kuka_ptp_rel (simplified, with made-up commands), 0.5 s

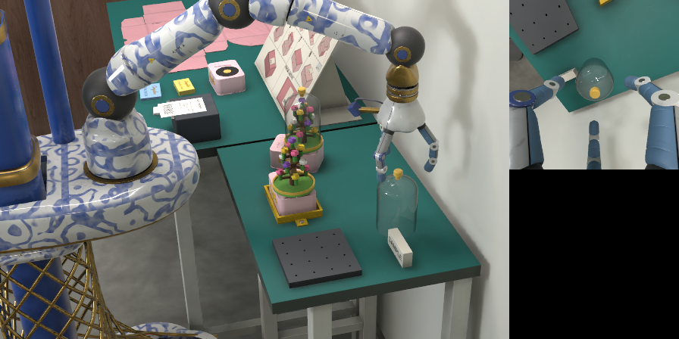R joints 19 48 -7 61 6 71 -62, 605 -227 159, 0 1 -100, 81 59 0, 98, tips 0 -57 147, 50 29 147, -50 29 147. Torso joints 524. Base. Camera 89 -1597 1053, 14 84 -53, 98 -19 -5

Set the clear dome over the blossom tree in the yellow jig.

PTP_REL {A1 0.03, A2 2.39, A3 0.42, A4 3.37, A5 0.13, A6 -5.77, A7 -0.16}
GRIP(90.3)
SET_thumb({thumb_x 0.0, thumb_y 4.9, thumb_z 0.0})
SET_index({index_x -4.6, index_y -2.8, index_z 0.1})
SET_middle({middle_x 4.3, middle_y -2.7, middle_z 0.0})
